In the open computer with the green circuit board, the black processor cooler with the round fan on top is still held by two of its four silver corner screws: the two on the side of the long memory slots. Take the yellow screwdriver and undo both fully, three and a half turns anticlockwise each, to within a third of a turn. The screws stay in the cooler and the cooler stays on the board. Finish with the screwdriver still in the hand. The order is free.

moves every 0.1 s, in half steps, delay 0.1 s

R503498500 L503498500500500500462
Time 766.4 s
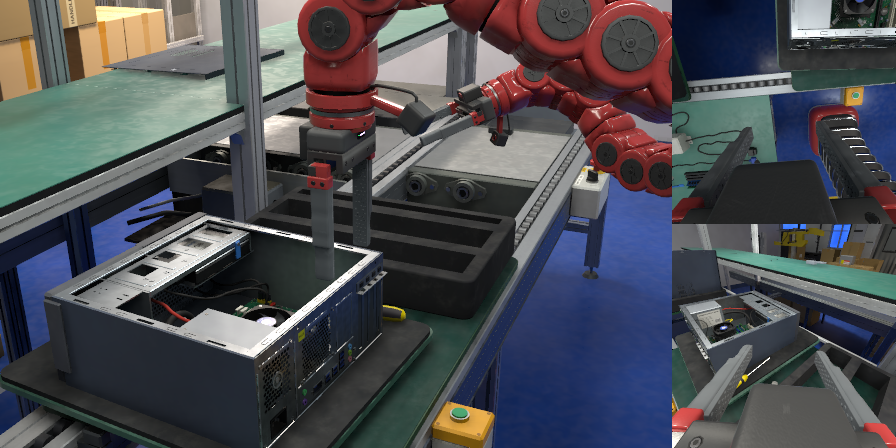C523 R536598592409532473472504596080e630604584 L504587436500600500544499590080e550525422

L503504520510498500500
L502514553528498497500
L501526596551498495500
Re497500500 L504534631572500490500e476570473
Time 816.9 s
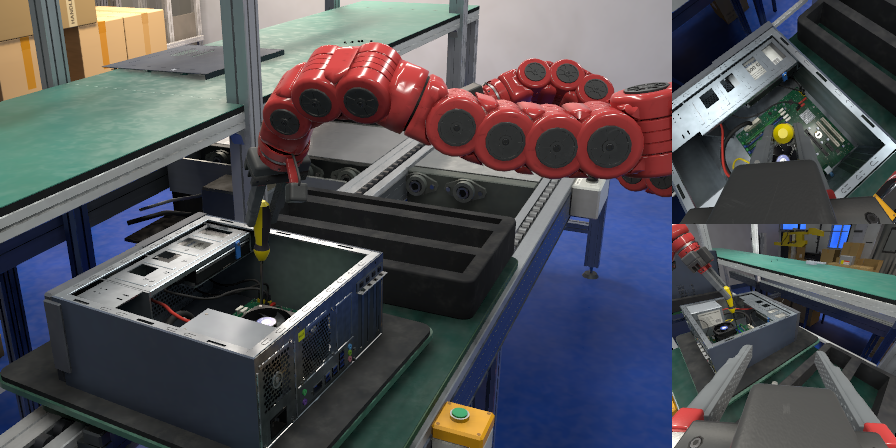C523 R537598592409532473472504596080e630604583 L473611522472585545588504547023e540563478

L493514500502430496500
L491514501502424493500
L491514501501424494500e542500568
L493514500501424494500e540490575
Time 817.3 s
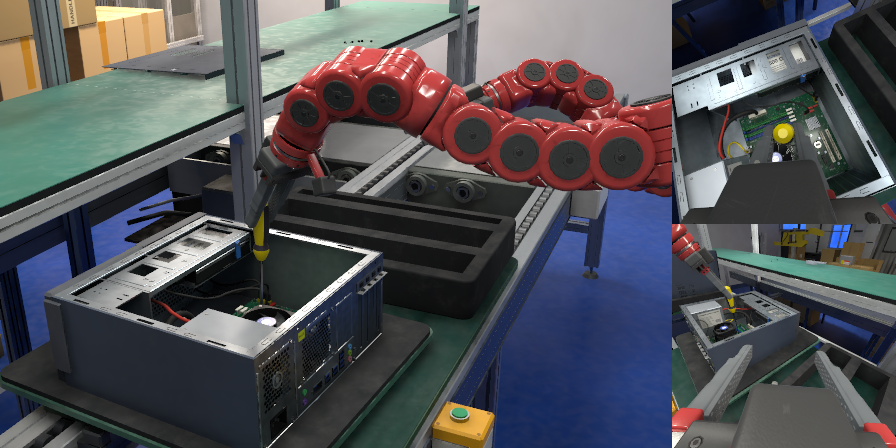C523 R537598592409532473472504596080e630604583 L472611522459585534565501576023e546566485

L498516497502424496500e541488577
L501516494503422498500
L505516494504422499500
L507516492506422501500
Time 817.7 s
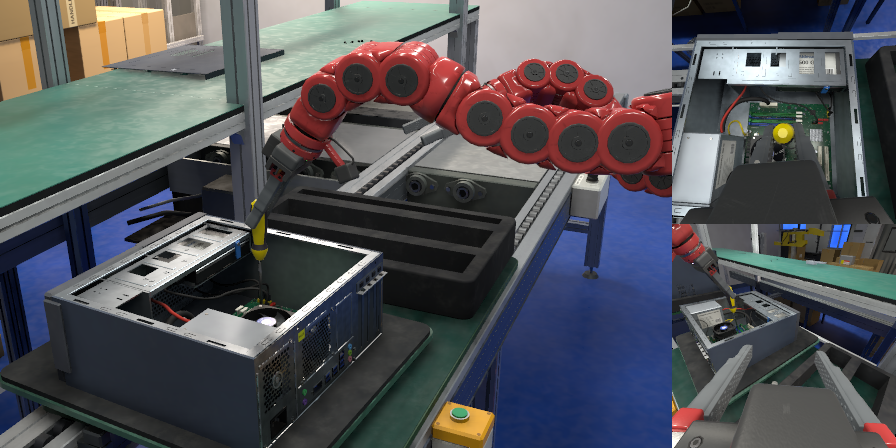C523 R537598592409532473472504596080e630604584 L471611522449585516529500596023e552563497

L508516494504422499500
L507516492506424498500
L506516495505436496500
L505516496504450495500
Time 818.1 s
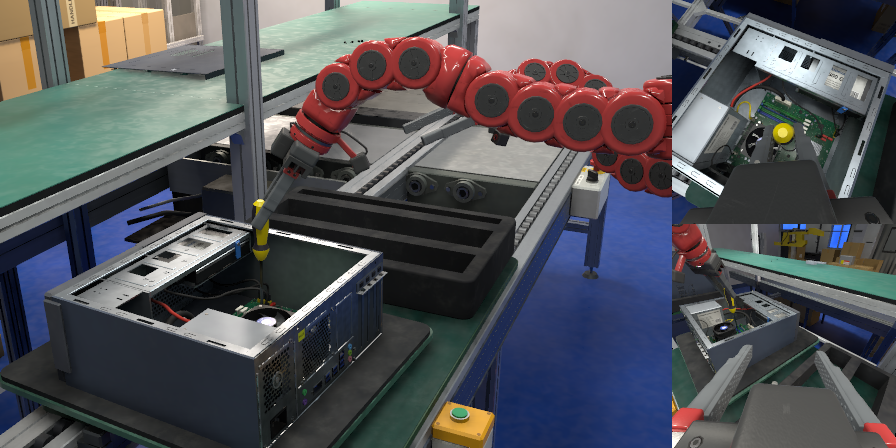C523 R537598592409532473472504596080e630604584 L472611521445583496487497599023e555558508

L503516498504468495500
hold
hold
hold
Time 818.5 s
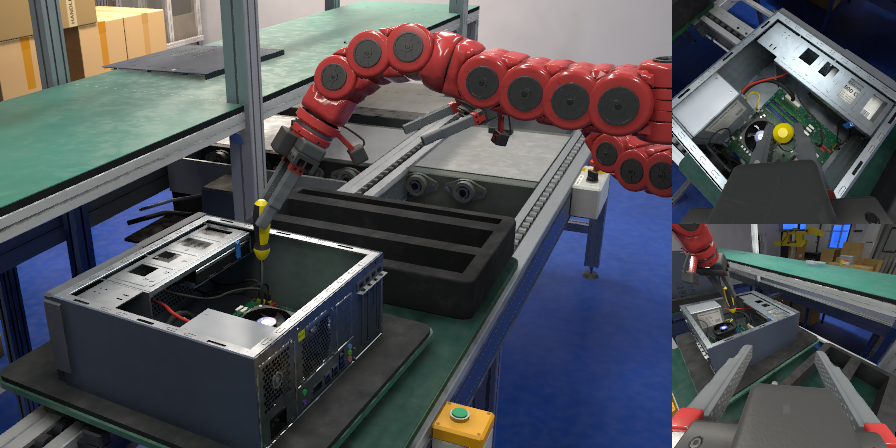C523 R537598592409532473472504596080e630604584 L472611521447584487470496595023e554555512

hold
hold
L503510498502500499500
L502502496500500500500
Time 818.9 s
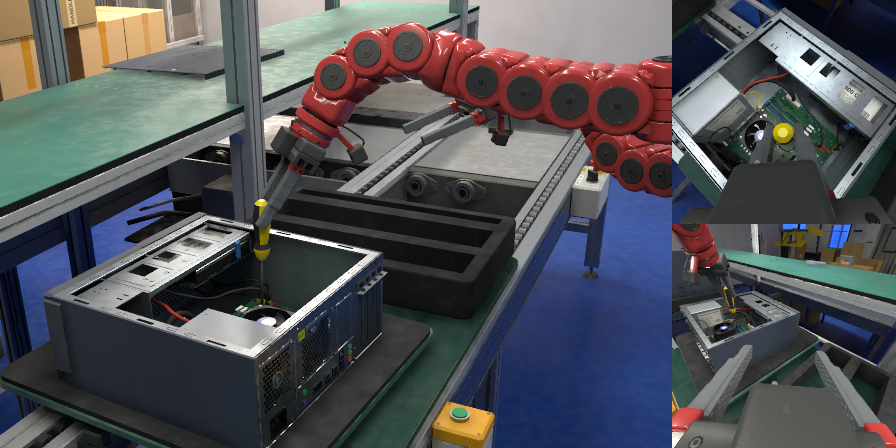C523 R537598592409532473472504596080e630604584 L472611521447584487470496595023e555555512

L503494498500500503500
L502488496500502503500
L499480498498518504500
L493474500497538502500
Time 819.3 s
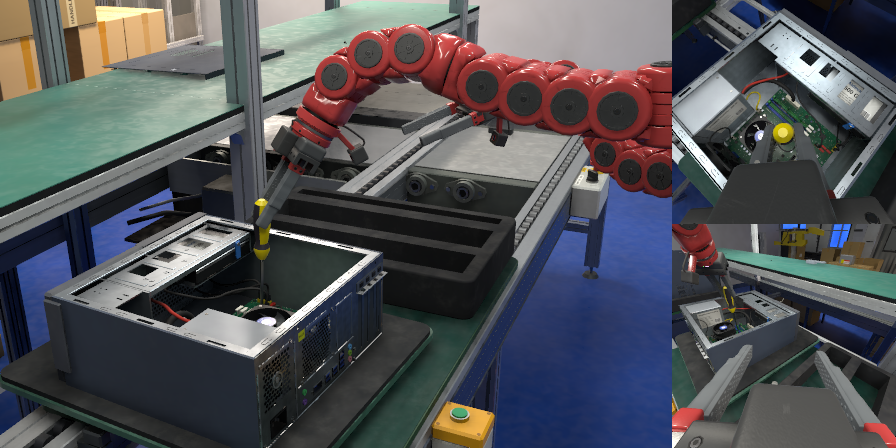C523 R536599592409532473472504596080e630604584 L472610521446583487471496596023e556557511

L490470500496564501500e494512445
L490470493496584501500e481518417
L489466488496594501500e469518396
L490468483497592502500e460514391
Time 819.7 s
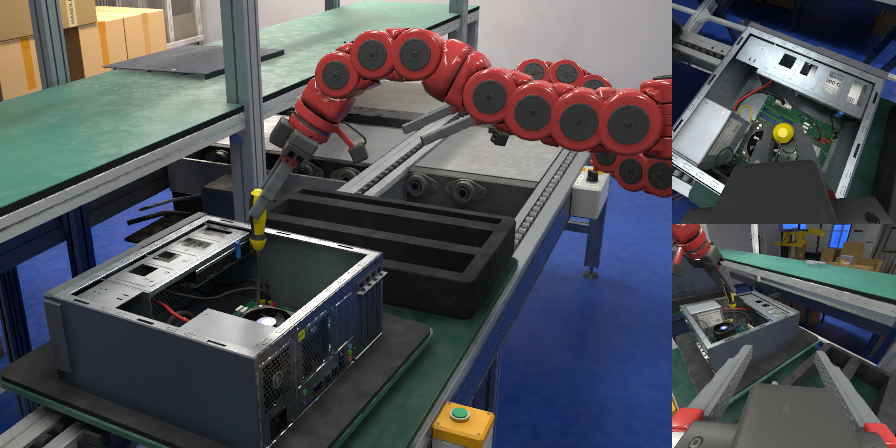C523 R537599592409532472472504596080e630604583 L470606521444583507510499599023e554560500

L494474482497578502500
L501480484498558501500
L514488485498536497500
L524496485496518491500
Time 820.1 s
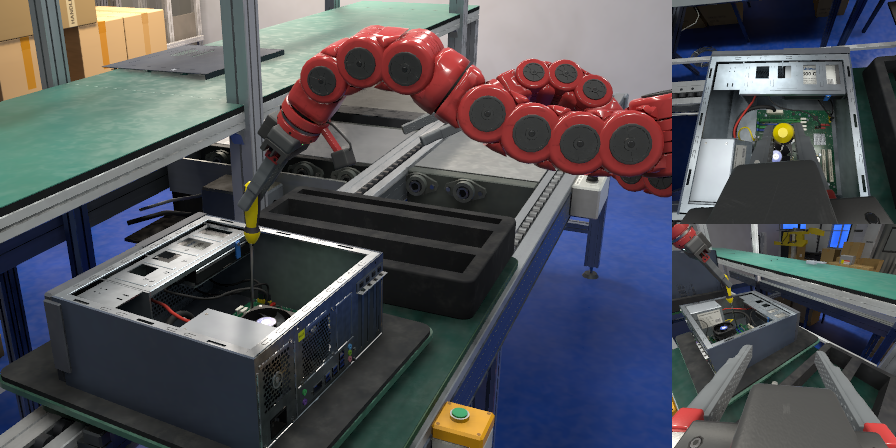C523 R536599592409532473472504596080e630604583 L470602519450583525545501589023e549562487

L521500485492506486500
L519502486490500480500
L513500491488498477500
L512498493485498476500
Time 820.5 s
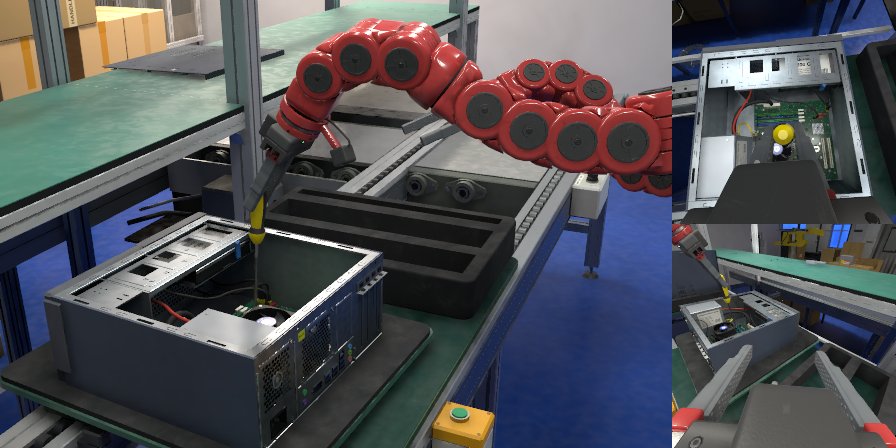C523 R536599592409532473472504596080e630604583 L472603517457587524548500588023e547558488

hold
L508496497492500489500
L500496500
L494498505
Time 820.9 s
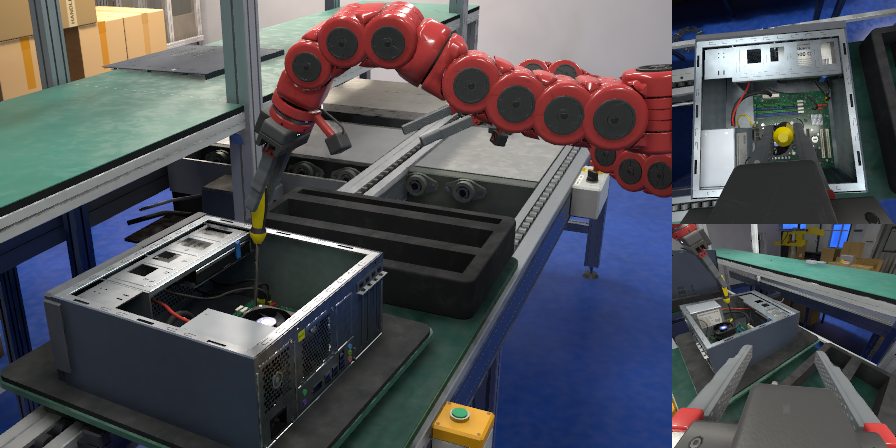C523 R536599592409532473472504596080e630604583 L472603518463591520548501588023e545551492

L494504512498502497500
L498510521
L504518522500504500500
L510524520
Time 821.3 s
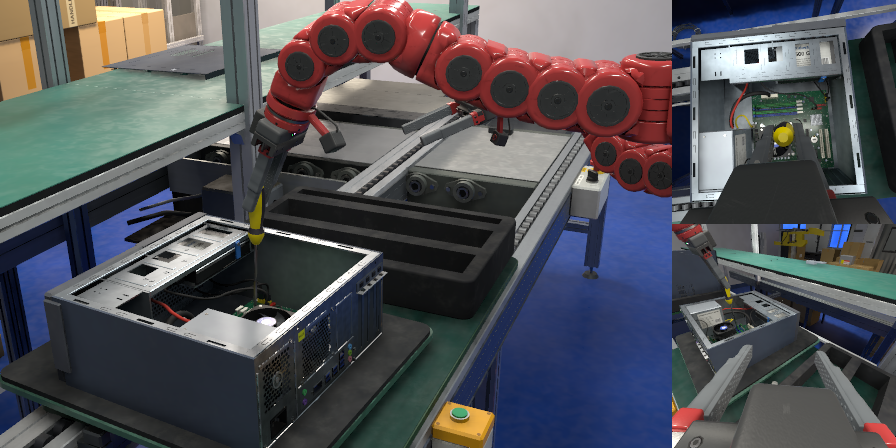C523 R536599592409532473472504596080e630604583 L471604520464592519549501587023e544548494

L511524512
L509520506500502500500
L507514502
hold
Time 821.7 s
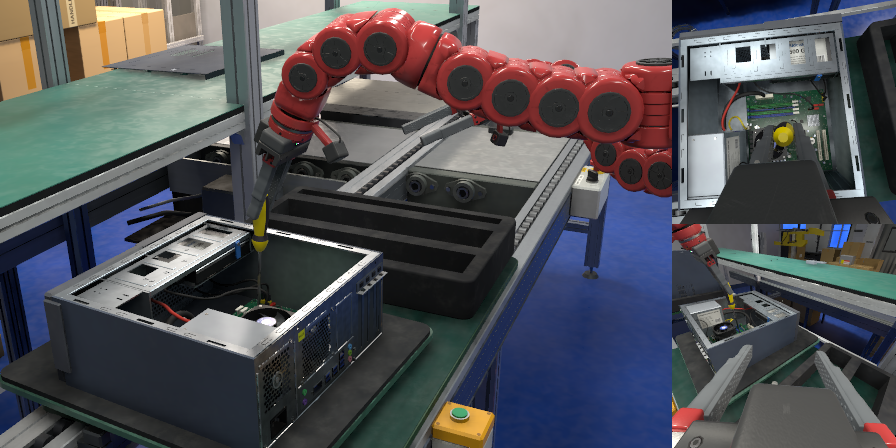C523 R537599592409532473472504596080e630604583 L472608522464591519550501587023e545552495

hold
hold
hold
L504502495500512500500
L502506493497528500500
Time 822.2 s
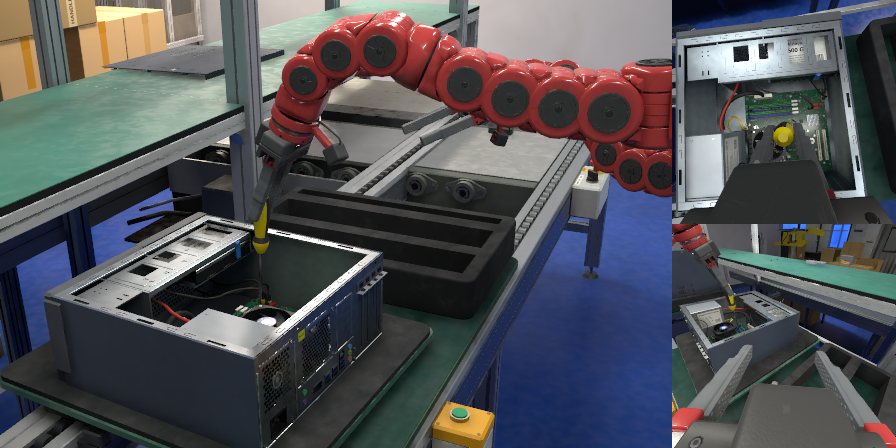C523 R536599592409532473472504596080e630604583 L473609523465591520551501586023e545552495

L502506493497552500500
L501502494496566501500
L502498496496568501500
L503496498497556502500
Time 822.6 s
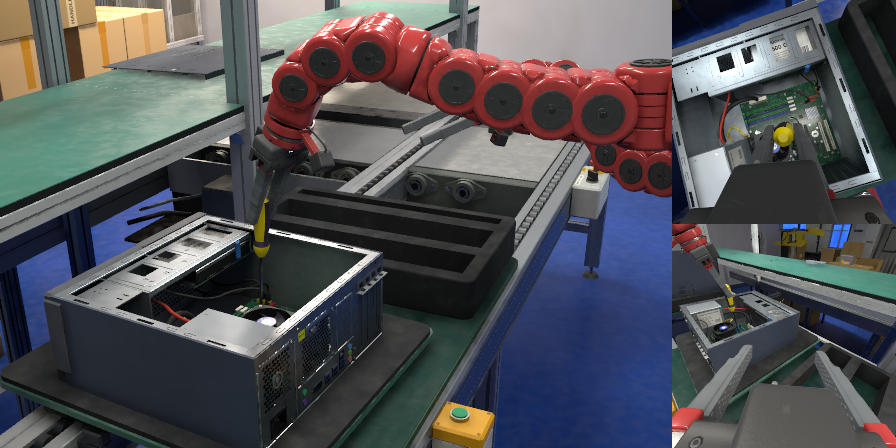C523 R536599592409532473472504596080e630604583 L473610522472592527575503566023e540550489

L506496498498536501500
hold
hold
L503496498500502500500
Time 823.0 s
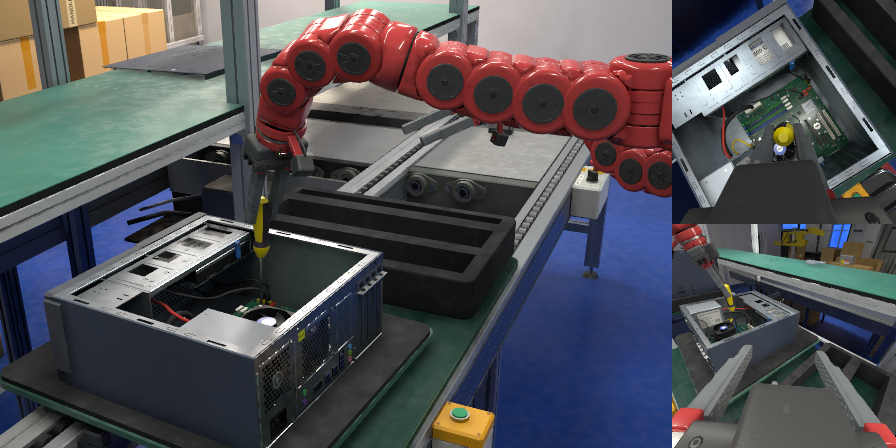C523 R537599592409532473472504596080e630604583 L473610522476592530584504554023e537549487

L502500499
L502504499
L502508499
L502510499
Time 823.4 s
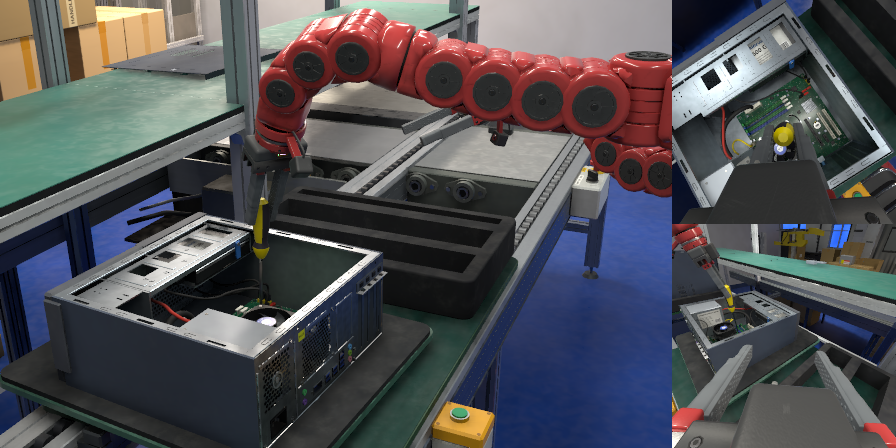C523 R536599592409532473472504596080e630604583 L473611522477592530584504553023e537548487

L502512499
L502514499503498500500
L500514500503486500500e507508512
L500514500502472499500e515514517
